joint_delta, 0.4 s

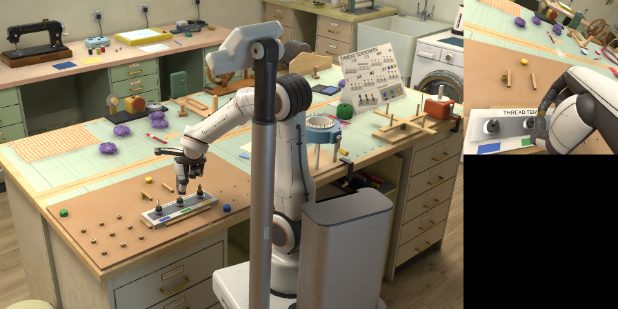R joints -20 0 129 -52 27 70, 563 143 94, 3 12 -99, 96 -28 0, 0, tips 24 51 154, 26 79 157, 9 64 89, -14 61 79, -31 59 72. Torso joints 516. Base. Camera -973 645 1042, 81 -37 -45, -41 -91 0

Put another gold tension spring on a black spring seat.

R499512507470485541501t501507497i501493497m500500500r500500500l501500501 B500500500
